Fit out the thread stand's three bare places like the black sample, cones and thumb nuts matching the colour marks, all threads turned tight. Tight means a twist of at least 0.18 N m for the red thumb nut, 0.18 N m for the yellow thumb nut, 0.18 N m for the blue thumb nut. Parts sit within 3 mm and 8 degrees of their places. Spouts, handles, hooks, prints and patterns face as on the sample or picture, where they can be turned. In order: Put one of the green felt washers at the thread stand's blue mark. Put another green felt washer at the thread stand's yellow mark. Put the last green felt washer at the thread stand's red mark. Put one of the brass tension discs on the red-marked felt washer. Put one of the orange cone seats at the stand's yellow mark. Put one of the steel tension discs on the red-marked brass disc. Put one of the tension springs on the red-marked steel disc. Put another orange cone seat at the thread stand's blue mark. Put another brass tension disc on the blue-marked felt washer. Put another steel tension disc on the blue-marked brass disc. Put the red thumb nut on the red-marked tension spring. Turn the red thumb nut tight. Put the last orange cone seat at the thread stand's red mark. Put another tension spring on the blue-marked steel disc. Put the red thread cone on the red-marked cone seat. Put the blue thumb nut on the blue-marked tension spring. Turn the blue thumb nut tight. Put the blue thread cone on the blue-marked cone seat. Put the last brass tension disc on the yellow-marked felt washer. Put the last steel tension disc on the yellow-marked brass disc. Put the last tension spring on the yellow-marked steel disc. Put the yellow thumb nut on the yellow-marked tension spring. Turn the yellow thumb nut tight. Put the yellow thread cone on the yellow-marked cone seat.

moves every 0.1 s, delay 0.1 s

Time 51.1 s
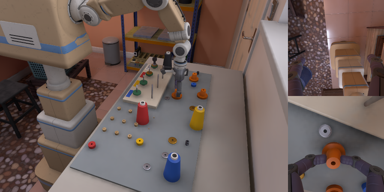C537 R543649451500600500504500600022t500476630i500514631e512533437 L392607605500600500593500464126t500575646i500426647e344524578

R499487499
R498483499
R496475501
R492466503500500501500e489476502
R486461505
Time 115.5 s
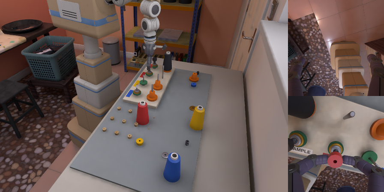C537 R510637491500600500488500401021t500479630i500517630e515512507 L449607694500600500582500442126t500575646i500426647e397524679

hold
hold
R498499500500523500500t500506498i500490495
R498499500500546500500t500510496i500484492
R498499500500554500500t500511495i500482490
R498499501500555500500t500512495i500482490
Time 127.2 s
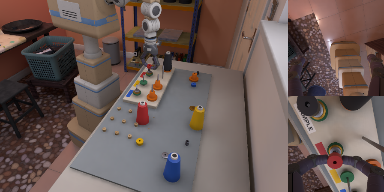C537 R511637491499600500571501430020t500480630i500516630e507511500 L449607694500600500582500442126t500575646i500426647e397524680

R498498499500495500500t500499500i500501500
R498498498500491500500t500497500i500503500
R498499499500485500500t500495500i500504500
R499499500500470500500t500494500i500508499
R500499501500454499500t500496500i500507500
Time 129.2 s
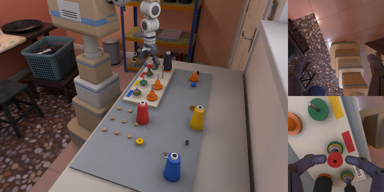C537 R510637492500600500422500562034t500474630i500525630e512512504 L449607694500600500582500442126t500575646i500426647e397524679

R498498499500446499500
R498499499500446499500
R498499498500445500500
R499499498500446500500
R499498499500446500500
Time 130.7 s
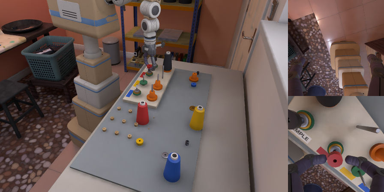C537 R510637491500600500538500408034t500474630i500525630e517514507 L449607694500600500582500442126t500575646i500426647e397524680

hold
Rt500504500i500495500
R498498499500501500500
R498498499500502500500t500504500i500495500
R499499500500503500500t500498500i500495500
R499499500500504500500i500495500
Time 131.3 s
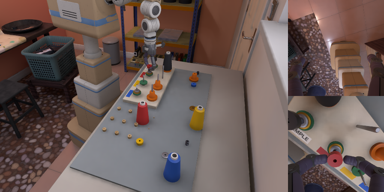C537 R510637491499600500536501407026t500477630i500520630e517514508 L449607694500600500582500442126t500575646i500426647e397524679

R499499499500509499500i500495500
R498498500500527499500t500503499i500497498
R497498501500545500500t500508497i500491495
R497499501500553500500t500511495i500486491e495498496
R497499501500554500500t500511495i500484491
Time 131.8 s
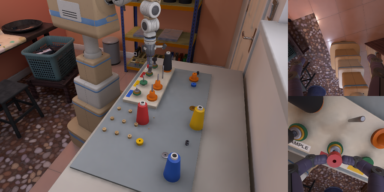C537 R510637491500600500487500401021t500478629i500516630e516513506 L449607694500600500582500442126t500575646i500426647e397524680

R497498501500555500500t500509496
R498498501500554500500t500511496i500483491
R498498501500554500500
R498498501500554500500
R499499501500554500500t500511495
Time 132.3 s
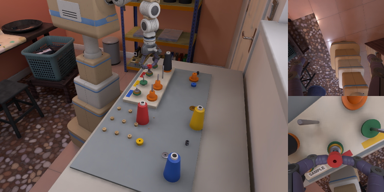C537 R510637492500600501412500452020t500479629i500516629e514512505 L449607694500600500582500442126t500575646i500426647e397524680

R499499500500554500500
R499498500500554500500
R499499500500554500500
R499499500500554500500
R499498500500554500500
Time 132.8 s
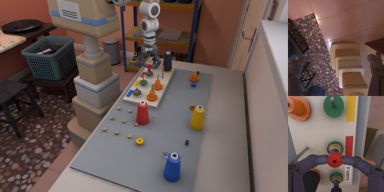C537 R510637492501600500414500551020t500479629i500516630e512512504 L449607694500600500582500442126t500575646i500426647e397524680

R500499500500556500500
R500499500500555500500
R500498499500555500500
R499499499500554500500
R499499499500554500500
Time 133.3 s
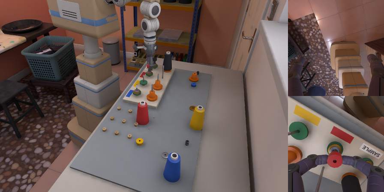C537 R510637492500600500499500600020t500480629i500516630e511512503 L449607694500600500582500442126t500575646i500426647e397524680

R499498499500555500500
R499499498500556500500
R499499498500555500500
R498498498500554500500
R498499498500555500500
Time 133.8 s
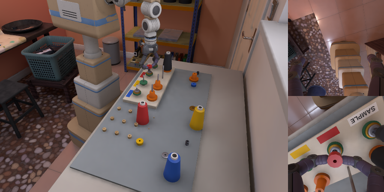C537 R511637492500600499586501552020t500480629i500516630e510511502 L449607694500600500582500442126t500575646i500426647e397524680

R498499499500555500500
R498498499500555499500
R498499499500554499500
R498499499500550500500
R498498499500532500500
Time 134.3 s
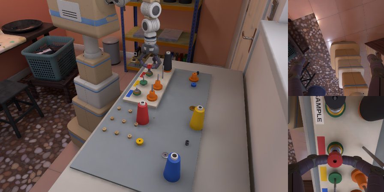C537 R510637491500600500588500453020t500480629i500516630e507511501 L449607694500600500582500442126t500575646i500426647e397524680

R498499499500512500500
hold
hold
R499498499500497500500t500508496i500487494
R499498500500495500500t500503499i500495498
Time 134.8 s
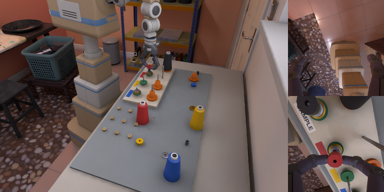C537 R510637491499600500571501430020t500480629i500516630e507511500 L449607694500600500582500442126t500575646i500426647e397524679

R499499500500492499500t500499500i500501500
R499499500500486499500t500497500i500503500
R499499500500470500500t500495500i500505500
R499499500500454500500t500494500i500508500
R499499501500448500500t500496500
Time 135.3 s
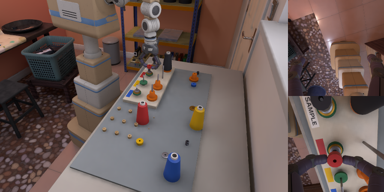C537 R510637491499600500588500453026t500476630i500519630e507511501 L449607694500600500582500442126t500575646i500426647e397524679

R499499501501446500500t500500501i500504500
R499498501501446500500t500502500
R499498501500446500500
R498499501500447500500
R498499501500445500500
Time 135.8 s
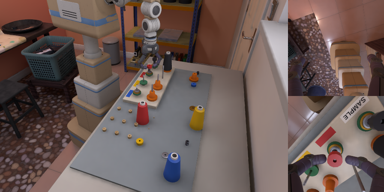C537 R511637492500600500582501558034t500474630i500525630e510511503 L449607694500600500582500442126t500575646i500426647e397524679

R498499500500445500500
R498499500500446500500
R498499500500446499500
R498498500500446499500
R498498500500446500500
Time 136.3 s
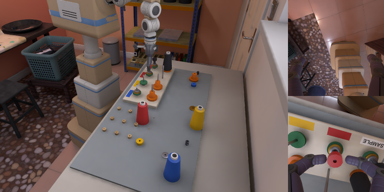C537 R510637492500600500503500600034t500474630i500525630e511512503 L449607694500600500582500442126t500575646i500426647e397524679

R497499500500446500500
R498499499500446500500
R498499499500447500500
R498499499500446500500
R498498499500446500500
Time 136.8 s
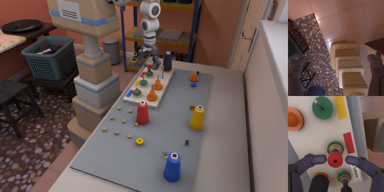C537 R510637492500600500411500546034t500474630i500525630e513512504 L449607694500600500582500442126t500575646i500426647e397524679

R498498499500445500500
R498499499500447499500
R498499499500446499500
R498499499500446500500
R499499498500445500500
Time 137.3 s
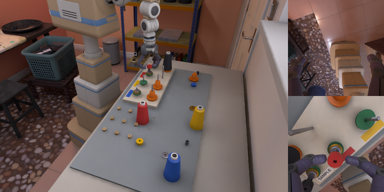C537 R510637492500600500410501457034t500474630i500525630e514513505 L449607694500600500582500442126t500575646i500426647e397524679

R499498499500446500500
R499498499500446500500
R499499499501446500500
R499499499501445500500
R499499500500450500500
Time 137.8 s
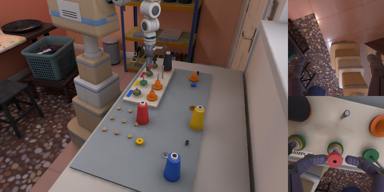C537 R510637491500600500491500400034t500474630i500525630e516513507 L449607694500600500582500442126t500575646i500426647e397524679

R499499500500469500500
hold
hold
R499498499500500499500
hold
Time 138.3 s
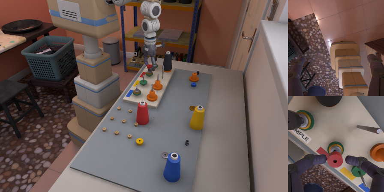C537 R510637491499600500538501408034t500475630i500525630e517514507 L449607694500600500582500442126t500575646i500426647e397524680

hold
R498499500500501500500t500505500i500495500
hold
R499499500500502500500
R499499499500503500500t500498500i500495500
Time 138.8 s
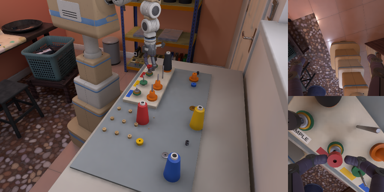C537 R510637491500600500538501407028t500477630i500522630e517514507 L449607694500600500582500442126t500575646i500426647e397524680

R499499499500504500500t500497500i500495500
R499499499500509500500i500495500
R498498500500527500500t500501500i500499500
R497498501500545500500t500506498i500494497
R497499501500553500500t500510496i500489493
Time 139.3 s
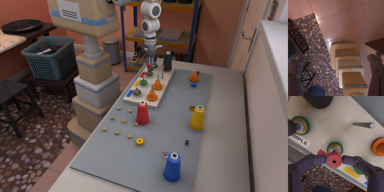C537 R510637491499600500517501401025t500475630i500517631e517514507 L449607694500600500582500442126t500575646i500426647e397524679

R497499501500555500500t500512495i500483490
R498498501500555500500
R498498501500554500500t500511496i500482491
R498498501500556500500t500511495
R498498501500555500500
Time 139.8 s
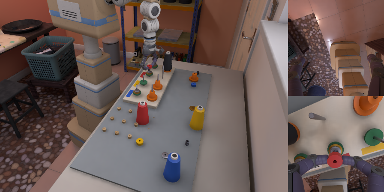C537 R510637491500600501425501434020t500479629i500516630e515513506 L449607694500600500582500442126t500575646i500426647e397524680

R499499501500555500500
R499499501499555500500
R499498501499555500500
R499498501500555500500
R500499500500555500500e495499497
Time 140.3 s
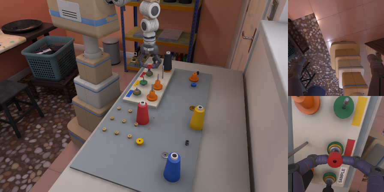C537 R510637492500600500405501531020t500480630i500516630e513512505 L449607694500600500582500442126t500575646i500426647e397524680

R500499500500555500500
R500498500500554500500
R500499500500554500500
R500499499500555500500
R500498499500555500500
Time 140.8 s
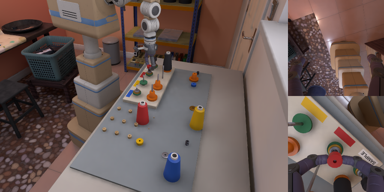C537 R510637492500600500489500599020t500480629i500516630e511512503 L449607694500600500582500442126t500575646i500426647e397524679

R500499499500554500500
R500499499500554500500
R499498499500555500500
R499499498500556500500
R499499498500556500500
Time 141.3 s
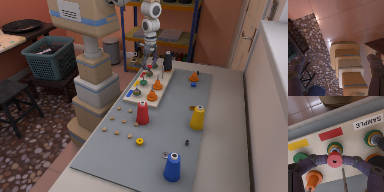C537 R511637492500600500580501560020t500480630i500516630e509512502 L449607694500600500582500442126t500575646i500426647e397524679

R499498498500554500500
R498499498500554500500
R498499498499555500500
R498498499499555500500
R498499499500551500500
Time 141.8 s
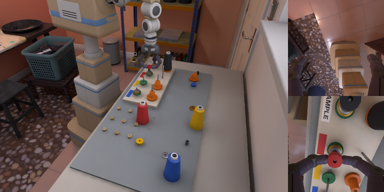C537 R511638491499600500596501472020t500480630i500516630e508512501 L449607694500600500582500442126t500575646i500426647e397524679

R498499499500532500500
R498498499500511500500
hold
hold
R498499499500497499500t500508496i500487493
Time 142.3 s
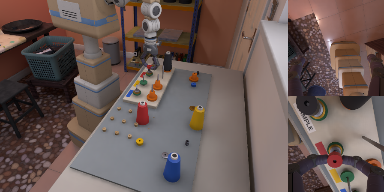C537 R510638491499600500571501430020t500479630i500516630e506511500 L449607694500600500582500442126t500575646i500426647e397524679

R499499499500495499500t500503499i500495498
R499498500500491500500t500499500i500501500
R499499500500485500500t500497500i500503500
R499499500500470500500t500495500i500505500
R499499500500455500500t500493501i500509500
